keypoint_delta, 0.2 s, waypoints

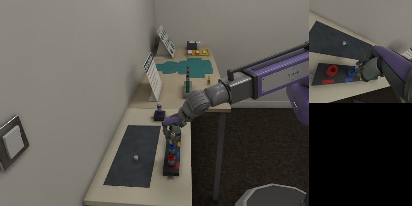R 37 579 788, 0 100 0, -80 0 60, 7, tips 15 37 121, 23 60 122, 6 57 122, -8 29 64, -17 31 56. Base. Camera 671, -3 46 89, 100 6 0

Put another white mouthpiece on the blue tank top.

R509507498483500506493499498t501515494i499492498m500494497r500499500l500500501 B500500500
